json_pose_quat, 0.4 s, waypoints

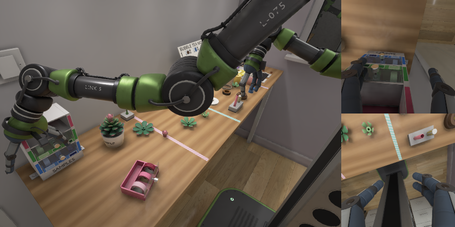R 257 -142 985, -11 -1 -99, -22 -97 4, 62, tips 0 -40 145, 12 39 147, -12 39 147. L 608 569 926, 18 0 -98, 1 100 0, 126, tips 0 75 146, 12 -74 147, -12 -74 147. Base. Camera 82 632 1354, 49 -65 -58, -78 -63 4
{"right": {"position": [0.257, -0.142, 0.985], "rotation": [0.013, 0.992, -0.113, -0.054], "gripper": 0.062, "thumb": [0.000, -0.040, 0.145], "index": [0.012, 0.039, 0.147], "middle": [-0.012, 0.039, 0.147]}, "left": {"position": [0.608, 0.569, 0.926], "rotation": [0.089, 0.007, 0.996, 0.000], "gripper": 0.126, "thumb": [0.000, 0.075, 0.146], "index": [0.012, -0.074, 0.147], "middle": [-0.012, -0.074, 0.147]}, "base": [0.000, 0.000, 0.000]}

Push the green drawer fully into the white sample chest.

{"left": {"position": [0.607, 0.568, 0.926], "rotation": [0.091, 0.003, 0.996, 0.001], "middle": [-0.012, -0.073, 0.146]}}
